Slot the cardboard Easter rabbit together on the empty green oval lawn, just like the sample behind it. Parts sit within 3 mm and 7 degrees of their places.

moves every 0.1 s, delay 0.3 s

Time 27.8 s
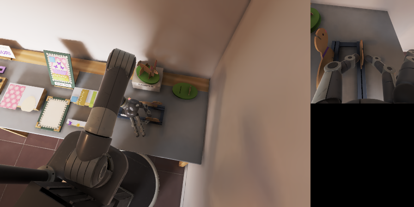C568 R489812349569567474472492404012t500482676i530624658m500517678r470624658e469671358

Rt500505500m500495500
Rt500501499m500499499
Rt500510495i500499501m500484492r500499501
Rt500519490i500496503m500470483r500495504
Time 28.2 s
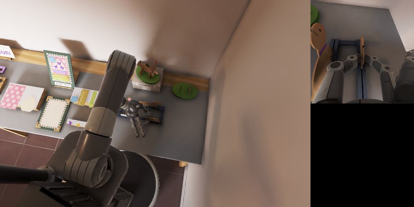C568 R489813349569568475473492404002t500487676i530624658m500512678r470624658e469672358

Rt500525486i500492507m500462476r500491507
R500498500i500492506m500463477r500492507
R500486500i500492506r500492506
R502473501500499500500i500492506r500492506
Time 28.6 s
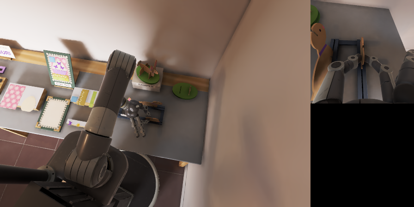C568 R489813349569568475473492404000t500489675i530620661m500509677r470620661e469672358

R512466506499494500500i500492505r500492505e508467490
R523466512498488501500i500492505r500493505e514467486
R528471516497485501500i500495503r500494503e516471485
R528478517497483500500i500494503r500496502e515478486
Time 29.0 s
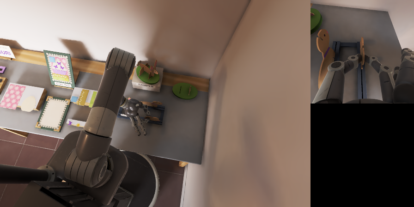C568 R490805350569568476475492404000t500489675i530611668m500509677r470611668e470662356

R526485517497482500500r500499500
R525491517498482500500i500496502r500496502
R523497516498482500500i500496502r500495502
R522499516498482501500
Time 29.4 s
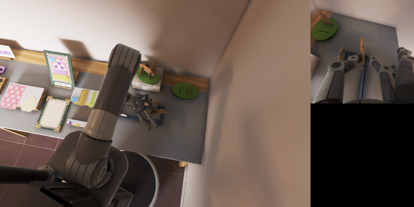C568 R502794357573568490498488401000t500489675i530602673m500509677r470603673e477651349

R521500515498482501500i500496502r500496502e520497488
R521501515498482501500r500496502e520498488
R521502516498482501500e520498487
R521501517498482501500e520498486
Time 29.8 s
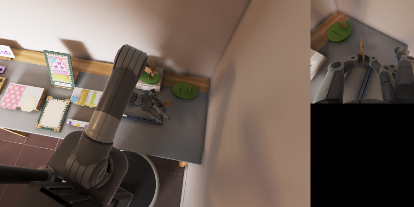C568 R512792365572569508525484405000t500489675i530598675m500509677r470598675e484649345

R521501516498482501500e520498485
R521502516498482501500e520498485
R521504517498482501500
R520505517498482501500
